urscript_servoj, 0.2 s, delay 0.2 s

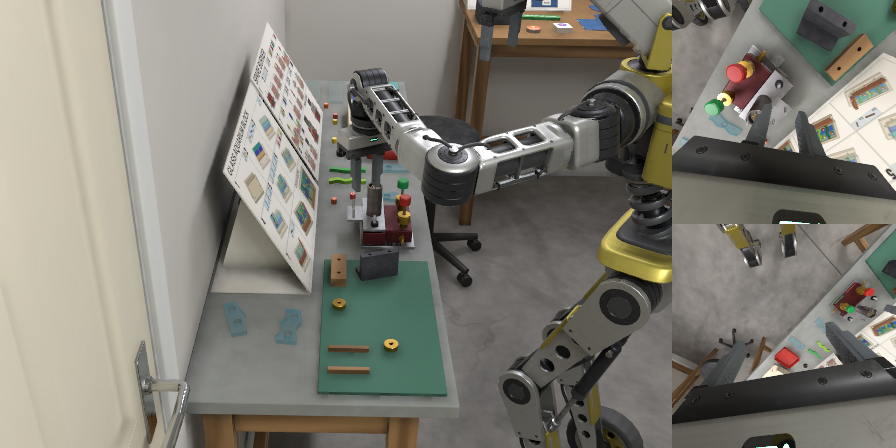R joints 132 7 -91 84 -49 98 -101, 339 36 363, 0 0 -100, 0 100 0, 110. L joints 78 68 -69 99 87 -100 6, 433 366 145, 0 -1 -100, 41 91 0, 34. Torso joints 416. Camera -366 1484 889, 53 -67 -52, -78 -62 1
servoj([2.3066, 0.1264, -1.5954, 1.4666, -0.8481, 1.7041, -1.7591]) # right
rq_move(0) # right
servoj([1.3668, 1.1875, -1.2025, 1.7281, 1.5263, -1.7539, 0.1013]) # left
rq_move(175) # left
set_torso([0.416])

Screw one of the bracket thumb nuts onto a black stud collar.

servoj([1.2665, 1.4000, -1.1991, 1.7201, 1.5317, -1.6498, 0.1814]) # left
